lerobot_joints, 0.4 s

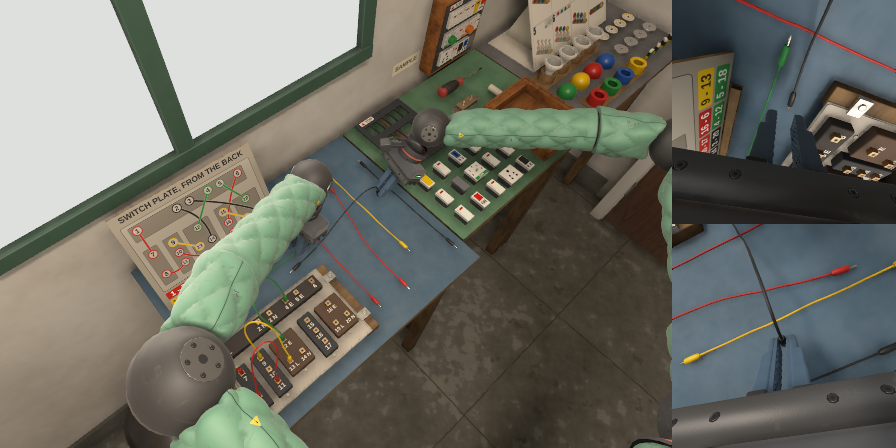R joints 97 59 -107 97 -63 54 -50, 827 -311 55, 12 53 -84, 98 -22 0, 7. L joints 112 9 -125 84 -69 78 -19, 831 -37 73, -3 27 -96, -99 -12 0, 17. Torso joints 581. Base. Camera 394 245 1028, 38 -35 -86, -66 -75 2
{"right_j1.pos": 97.1, "right_j2.pos": 58.7, "right_j3.pos": -107.1, "right_j4.pos": 97.2, "right_j5.pos": -63.4, "right_j6.pos": 54.4, "right_j7.pos": -50.0, "right_grip.pos": 7, "left_j1.pos": 111.7, "left_j2.pos": 8.7, "left_j3.pos": -125.2, "left_j4.pos": 83.6, "left_j5.pos": -68.7, "left_j6.pos": 77.9, "left_j7.pos": -19.2, "left_grip.pos": 16, "t1.pos": 580.9, "forward.pos": 0.0, "left.pos": 0.0, "turn_left.pos": 0.0}

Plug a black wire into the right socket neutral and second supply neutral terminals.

{"right_j1.pos": 90.9, "right_j2.pos": 62.4, "right_j3.pos": -103.2, "right_j4.pos": 95.9, "right_j5.pos": -53.8, "right_j6.pos": 46.0, "right_j7.pos": -57.6, "right_grip.pos": 0, "left_j1.pos": 111.1, "left_j2.pos": 5.6, "left_j3.pos": -126.5, "left_j4.pos": 83.2, "left_j5.pos": -69.8, "left_j6.pos": 80.0, "left_j7.pos": -19.4, "left_grip.pos": 16, "t1.pos": 582.5, "forward.pos": 0.0, "left.pos": -0.1, "turn_left.pos": 0.0}
